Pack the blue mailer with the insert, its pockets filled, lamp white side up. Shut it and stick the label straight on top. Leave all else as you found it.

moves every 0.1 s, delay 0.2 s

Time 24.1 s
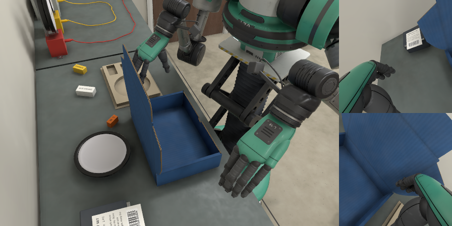C546 R491634421499600500424500435096t515488623i521606624m504606625r487607622l472604602e526653485 L543621330500600499577500564096t515512623i521394624m504394625r488393622l472396602e629623358

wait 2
Ri501500500r500489501l500498501
Ri502500500m501500500r500458494l502476507
Rm502500500r502436467l506446496
Rm502500500r503448447l507439468
Ri501500500r502476456l504462454
Rl502488463
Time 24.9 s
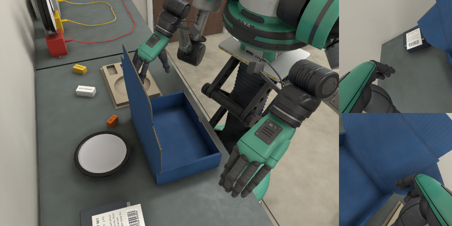C546 R491634421499600500424500435096t515488623i523605624m505606625r488564614l474578609e526653485 L543621330500600499577500564096t515512623i521394624m504394625r488393622l472396602e629623358

Rl500500483
Ri500498501r500501495l501500494
R496500507500499500500t500506501i500491501m500494500e504501502
R489500517499497499500t500511501i500486501m500488500e501503509
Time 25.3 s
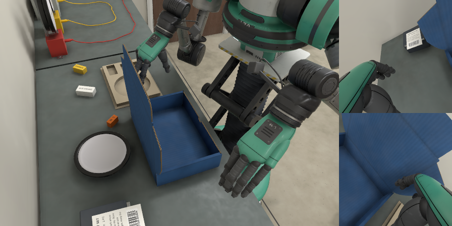C546 R491634421499600500424500435096t515488623i524605624m506606625r490540570l478539562e526653485 L543621330500600499577500564096t515512623i521394624m504394625r488393622l472396602e629623358

R480500529498495498500t500511501i500488500m500488500e488502524
R473500539498494497500t500513500i500490499m500488500e476500539 L500499501
R468499545498494497500t500513500i500489500m500488500e474497546
R467499546497494497500t500513500i500488500m500488500e483496542
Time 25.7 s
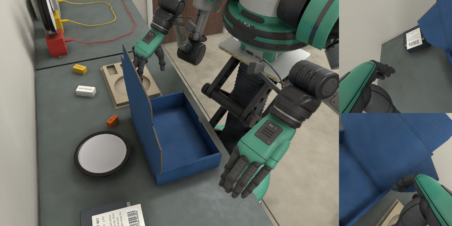C546 R487634427501600499426500432081t515498624i524592626m506596625r490540566l479539559e525654490 L543621329500600500577500564096t515512623i521394624m504394625r488393622l472396602e629623358

R466501545498496497500t500513500i500487500m500488500e486494543
R466502543498498497500t500511500i500489500m500488500e485489548
R463503540498502497500t500510500i500495500m500493500e484485551
R460505536499507497500t500502500i500497500m500495500e487483546
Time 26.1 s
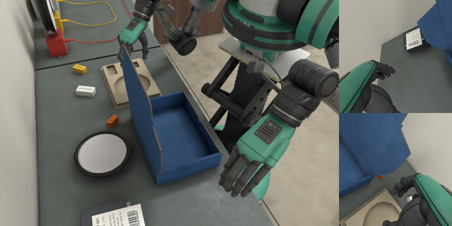C546 R474634445506600496432501427052t515513624i524578625m506581625r490540566l479539559e517652508 L543621330500600500577500564096t515512623i521394624m504394625r488393622l472396602e629623358

R462512533500515499500t500502500m500497500e499490533
R468522531502522502500t500502500i500497500e515499521
R478530531504523504500t501514497i499492499m500493498r500500497l500501498
R487534533505520505500t500503500i500499500m500498500r500500499l500501500
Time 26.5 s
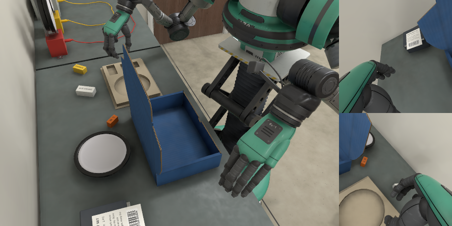C546 R458637460509599493425502433037t515520624i524572625m506573625r490540566l479539559e512646526 L543621330500600499577500564096t515512623i521394624m504394625r488393622l472396602e629623358

R494532531506515505500t500498500i500502500m500501500r500500501l500500501
R499525525505511504500r500500501
R500515515503507502500
R500507506
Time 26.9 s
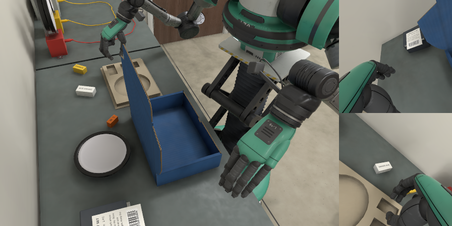C546 R452650473502600497410501457028t515526624i523569625m506570625r490540565l479540559e525648532 L543621330500600500577500564096t515512623i521394624m504394625r488393622l472396602e629623358

hold
R501500500
hold
R501505499
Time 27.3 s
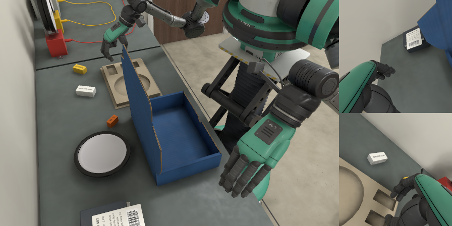C546 R451654477500600500407500463034t515522624i523571625m506572625r490540566l479539560e529649534 L543621330500600499577500564096t515512623i521394624m504394625r488393622l472396602e629623358

R500513497
R500522497
R500526497
R501526498501500501500t500506500i500494500m500494500
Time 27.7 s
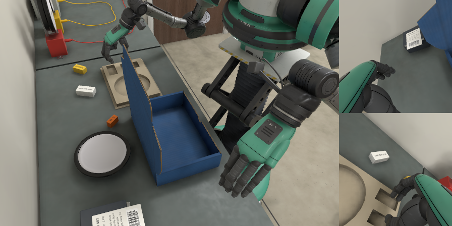C546 R451657477500600500407500462034t515522624i523571625m506572625r490540566l479539560e531649534 L543621330500600499577500564096t515512623i521394624m504394625r488393622l472396602e629623358

R501522499t500511500i500489500m500489500
R500515500t500504500i500497500m500497500
Rt500506499i500498499m500498499r500500499l500500499
R500502500t501510497i499497498m500498498r500500497l501500497
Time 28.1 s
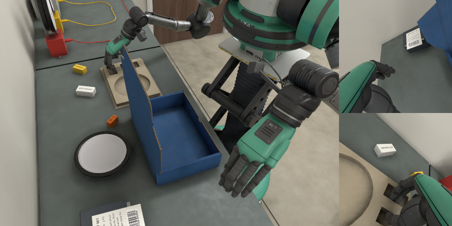C546 R452667476500600501407500462021t515528624i524564626m506565625r490540566l479539560e536649534 L543621330500600499577500564096t515512623i521394624m504394625r488393622l472396602e629623358

Rt501516495i499493498m500494497
Rt501514496m500494498r500500497
Ri499492498m500493498r500500497l501500497
hold
Rt501514496r500500497
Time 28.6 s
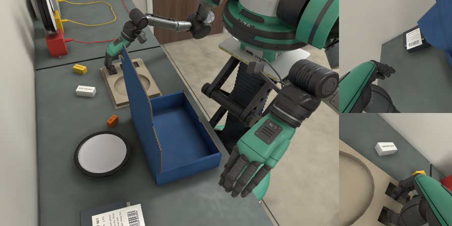C546 R451668476500600501407500462018t515531623i523564625m506565624r490540563l479539557e537649534 L543621330500600499577500564096t515512623i521394624m504394625r488393622l472396602e629623358

Rr500501497l500500498
R500491500
R500479500500499500500
R498464500500497499500r500501498l500501498
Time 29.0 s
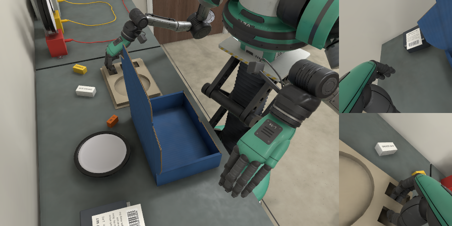C546 R451668476500600501407500462018t515531623i523564625m506564624r490540559l479539554e537649534 L543621330500600499577500564096t515512623i521394624m504394625r488393622l472396602e629623358

R495454500500494499500
R491453500500488498500
R488462501501483498500r499501499l500501499
R488475500501479497500
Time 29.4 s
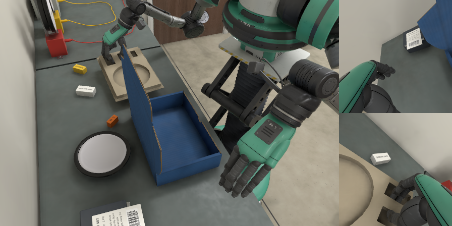C546 R450653476500600501410500457018t515531624i523564625m506564624r490541557l479540552e529648534 L543621330500600499577500564096t515512623i521394624m504394625r488393622l472396602e629623358

R490486497501478497500
R500493489501480496500
R515496478501484496500
R529497469501489496500
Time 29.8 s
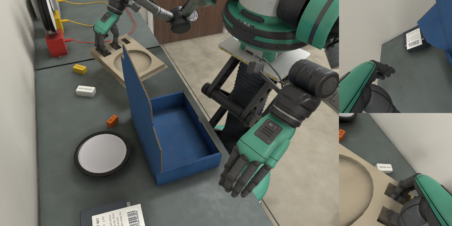C546 R446644475504600504426505433018t515531624i523564625m506564624r490542556l478541551e515643535 L543621330500600499577500564096t515512623i521394624m504394625r488393622l472396602e629623358

R537497464500494496500
R541498462500498496500
R542498462499501496500e493499494
R543499462499503496500e491498493
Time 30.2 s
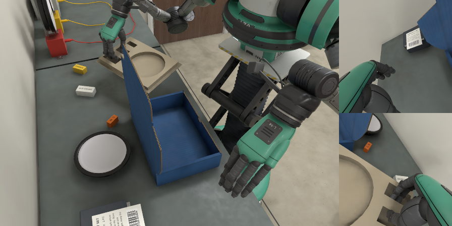C546 R458643463509599506437510423018t515531624i523564625m506564624r490542556l478541551e511643532 L543621330500600499577500564096t515512623i521394624m504394625r488393622l472396602e629623358

R542498462499504497500e486496491
R541498461499505497500e484497484
R541497460499506498500e484499475
R540496458498508499500e482498467
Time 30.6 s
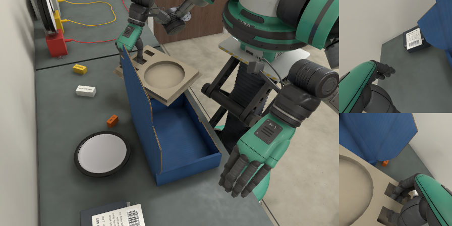C546 R476642447513599505434512426018t515531624i523564625m506564624r490542556l478541551e507642529 L543621330500600499577500564096t515512623i521394624m504394625r488393622l472396602e629623358

R538495457498510500500e485501458
R532496458499513501500e492503449
R527495459499515502500e491498447
R523493459499515503500e469473455
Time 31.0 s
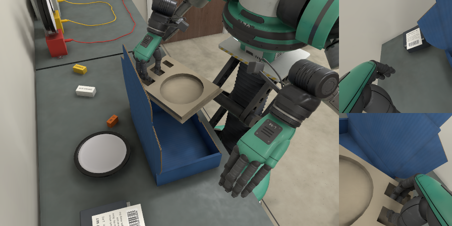C546 R491641430513599502425511435018t515531624i523564625m506564624r490542556l478541551e499642516 L543621330500600499577500564096t515512623i521394624m504394625r488393622l472396602e629623358

R517495458500516504500e451448458
R510499459501518504500e452435457
R500505467500515503500e470449467
R492509477500509502500e486470482
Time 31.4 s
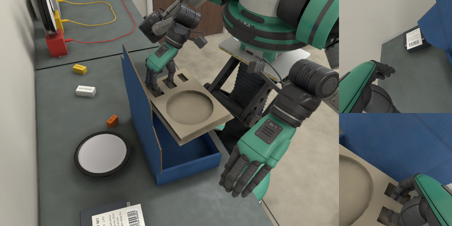C546 R499639413507600500412506453018t515531624i523564625m506564624r490542556l478541551e488632496 L543621330500600499577500564096t515512623i521394624m504394625r488393622l472396602e629623358

R492508488500504500500e495488494
hold
hold
hold
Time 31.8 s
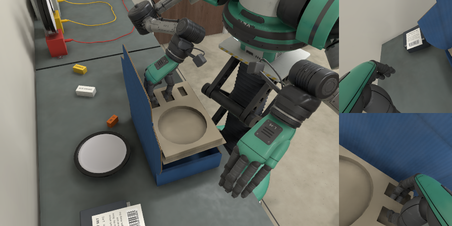C546 R497642404504600500406504465018t515531624i523564625m506564624r490542556l478541551e480617486 L543621330500600499577500564096t515512623i521394624m504394625r488393622l472396602e629623358

R495506502501501500500
R491513503502501501500
R492515503
R496513501
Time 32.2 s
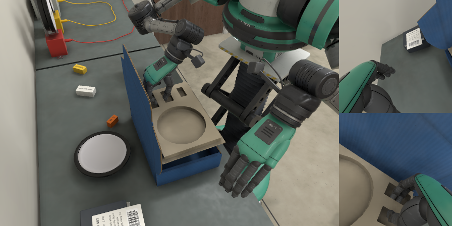C546 R495644405504600501406504466018t515531624i523564625m506564624r490542556l478541551e480617487 L543621330500600500577500564096t515512623i521394624m504394625r488393622l472396602e629623358

R498509500
R499506499
R500504498
R499504497
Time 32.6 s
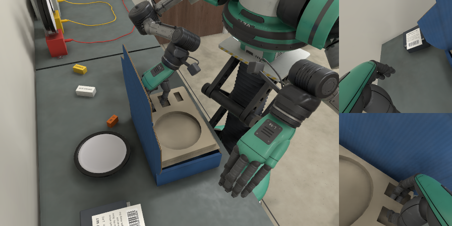C546 R494649405503600501406504466018t515531624i523564625m506564624r490542556l478541551e480619489 L543621330500600499577500564096t515512623i521394624m504394625r488393622l472396602e629623358

R499505498
R500508499
R501513500
R500517501499501500500
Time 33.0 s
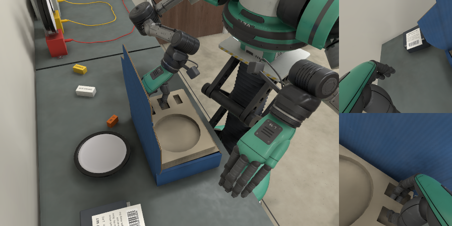C546 R493651404503600501406504465018t515531624i523564625m506564624r490542556l478541551e480619489 L543621330500600499577500564096t515512623i521394624m504394625r488393622l472396602e629623358

R500521502498501500500
R500524502497500501500
R501524502497500501500e501505509
R501521502497500501500
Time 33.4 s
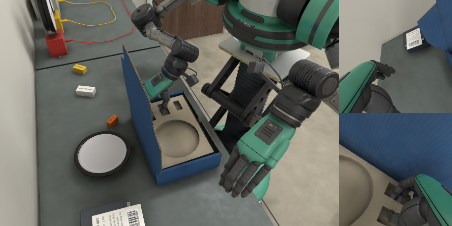C546 R493659405503600500406503466018t515531624i523564625m506564624r490542556l478541551e482622491 L543621330500600499577500564096t515512623i521394624m504394625r488393622l472396602e629623358

R500515501
R500511501498500500500t501510497i500494498m499495498r500501499
Rt500503499i500498499m500498499r500501500
R500502501t500499500i500501500m500501500r500499500
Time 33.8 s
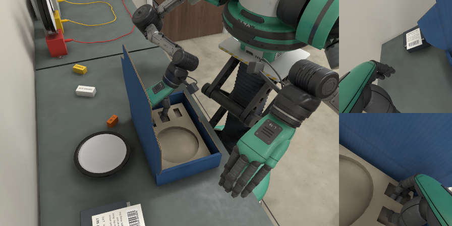C546 R493666405502600497406501466018t515531624i523564625m506564624r490542556l478541551e482624494 L543621330500600499577500564096t515512623i521394624m504394625r488393622l472396602e629623358

Rt500499500i500502500r500499500
Rt500499500i500502500m500502500
Rt500498500i500503500m500503500
Ri500501500
Rt500498500m500501500r500500501l500500501
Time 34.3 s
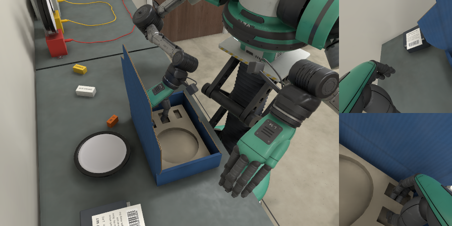C546 R493668405502600495406500466022t515528624i523566625m506566624r490542556l478541551e482625495 L543621330500600499577500564096t515512623i521394624m504394625r488393622l472396602e629623358

Rt500498500i500501500m500501500r500499504l501498502
Rt500498501m500501501l501498505
Rl500500504
Rt500499500r500500502l500500503
Rr500500502l500500502
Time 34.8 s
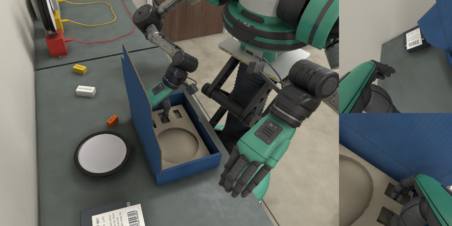C546 R493667405502600495406501466027t515526624i523568625m506569625r490541559l479539553e482625495 L543621330500600499577500564096t515512623i521394624m504394625r488393622l472396602e629623358

hold
R500497500t500497500i500503501m500503500r500500502l501500502
R501486501500499500500t500491501i500509501m500508500r500500502
R501473503500497500500t500486500i500514500m500513500r500500502l500500502
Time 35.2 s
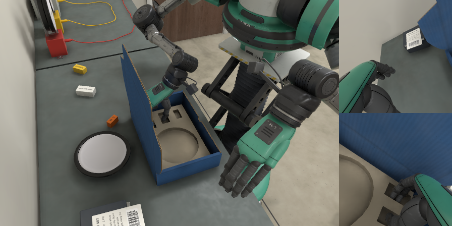C546 R493667405502600495406501466029t515525624i523568625m506569625r490541562l478539557e482625495 L543621330500600499577500564096t515512623i521394624m504394625r488393622l472396602e629623358

R503462509499490500500t500483500i500517500m500517500r500500502
R506460516498483499500t500482500i500518500m500518500r500500502l500500501
R508469523498476499500t500481500i500517500m500518500e487479539
R508482526498472498500t501482499i500516499m500518500e490478549
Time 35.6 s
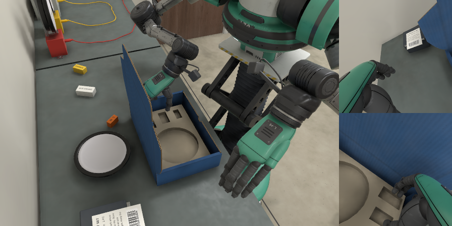C546 R494656407503600495410500457060t515509624i524585626m506585626r490541565l478539559e480622496 L543621330500600500577500564096t515512623i521394624m504394625r488393622l472396602e629623358

R506492527497470498500t501487498i500511498e495477556
R502498528498470498500i500506499
R492499530498470497500i500503499
R482498531499470497500i500501500
